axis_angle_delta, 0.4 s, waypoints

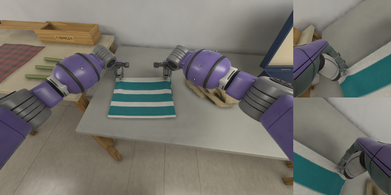R 677 -104 47, 0 0 -100, 100 0 0, 0, tips 15 43 122, 18 58 125, 4 56 124, -13 53 122. L 678 145 47, 0 0 -100, -100 0 0, 0, tips 15 -43 123, 22 -55 126, 4 -53 124, -13 -48 122. Base. Head 0 52. Camera 172 0 511, 61 0 -79, 0 -100 0

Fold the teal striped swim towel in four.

right position: 1.5 0.0 -1.8; rotation: -0.19 -0.61 0.77 0.2; thumb: 0.4 2.6 -1.4; index: 0.2 -1.9 -0.8; middle: 0.1 -0.6 -0.3; ring: 0.0 0.1 0.0
left position: 1.5 0.1 -1.7; rotation: 0.22 -0.97 0.11 0.3; thumb: 0.4 -2.8 -1.5; index: -0.3 2.2 -1.0; middle: 0.1 0.8 -0.4
head: 0.0 -0.1
